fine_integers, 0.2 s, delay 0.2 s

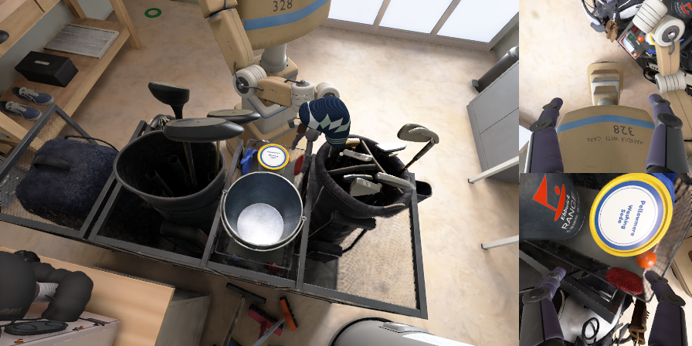R 501 -241 880, 22 -43 -87, -82 40 -40, 121, tips 0 -69 146, 0 69 146. L 284 -10 1276, 0 0 -100, 0 -100 0, 126, tips 0 75 146, 0 -74 147. Camera 771 -607 1612, -36 26 -90, 54 84 3
50093,-24106,88030,15249,-26014,7774,12124,0,-6903,14590,0,6881,14630,28364,-1007,127601,-31410,7,23,12610,0,7457,14601,0,-7406,14654

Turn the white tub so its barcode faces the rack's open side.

48186,-26767,83975,14366,-24843,6367,12151,0,-6946,14594,0,6872,14638,28373,-1018,127595,-31418,9,7,12610,0,7457,14601,0,-7406,14654
